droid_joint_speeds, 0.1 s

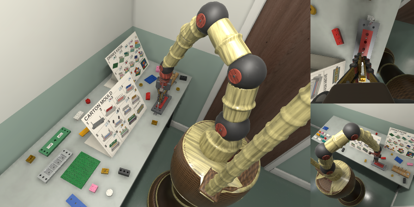R joints 26 16 43 97 0 24 40, 465 -212 85, -1 0 -100, -91 -41 1, 4. Torso joints 303. Base. Camera 99 542 993, 31 -58 -75, -81 -58 11

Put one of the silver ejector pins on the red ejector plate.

[0.01, 0.02, 0.01, -0.01, 0.00, -0.02, -0.01, 1.00, 0.000, 0.000, 0.000, 0.00]
